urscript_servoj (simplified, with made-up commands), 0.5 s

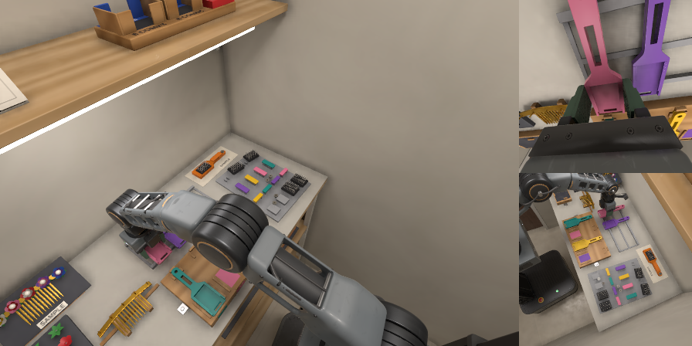R joints 2 59 62 0 58 6, 655 -19 58, 1 0 -100, -14 -99 0, 51. Torso joints 493. Base. Camera 210 162 759, 30 -61 -73, -89 -45 1
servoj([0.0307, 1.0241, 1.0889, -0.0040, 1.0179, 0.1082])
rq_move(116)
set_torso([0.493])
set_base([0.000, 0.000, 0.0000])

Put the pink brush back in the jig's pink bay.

servoj([0.0675, 0.7021, 1.6172, -0.0044, 0.8134, 0.0723])
rq_move(143)
